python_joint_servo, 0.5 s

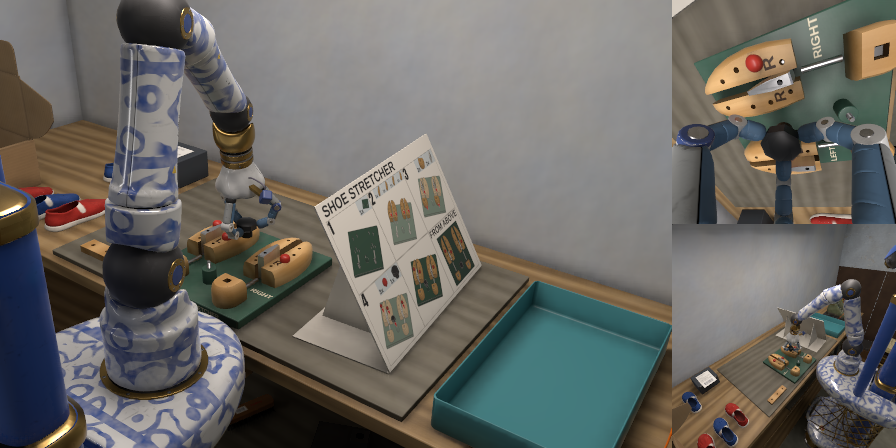R joints -16 9 4 126 -3 38 -110, 419 124 119, 14 3 -99, -66 74 -7, 37, tips 0 -30 132, 22 12 132, -22 12 132. Torso joints 522. Base. Camera -516 -695 754, 75 49 -45, 56 -83 3
arm.servo_j([-0.272, 0.157, 0.078, 2.191, -0.051, 0.655, -1.917])
arm.gripper.move(0.037)
arm.move_thumb(0.000, -0.030, 0.132)
arm.move_index(0.022, 0.012, 0.132)
arm.move_middle(-0.022, 0.012, 0.132)
torso.move(0.522)
base.move(0.000, 0.000, 0.000)

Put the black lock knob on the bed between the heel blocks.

arm.servo_j([-0.359, 0.013, 0.152, 2.415, -0.063, 0.586, -1.768])
arm.gripper.move(0.023)
arm.move_thumb(0.000, -0.027, 0.131)
arm.move_index(0.017, 0.009, 0.129)
arm.move_middle(-0.015, 0.009, 0.129)
